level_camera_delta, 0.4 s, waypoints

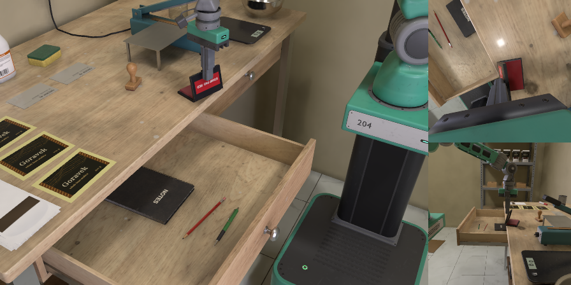R -12 603 1118, 0 100 0, -73 0 68, 0. Camera 829, 1 60 80, 100 -1 0

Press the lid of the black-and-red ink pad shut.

R472524534500499500500
